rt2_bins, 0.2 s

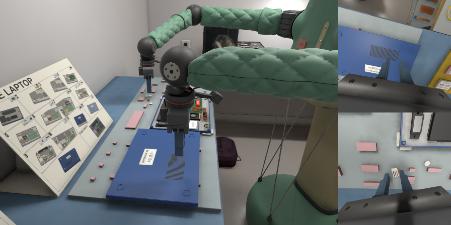R 829 -207 52, 0 0 -100, 6 100 0, 28. L 810 420 125, 0 0 -100, 30 95 0, 26. Base. Camera 921 911 467, -15 -89 -44, -98 17 -1

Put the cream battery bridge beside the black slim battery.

0 128 128 118 128 128 130 190 128 128 128 128 128 128 195 128 128 128
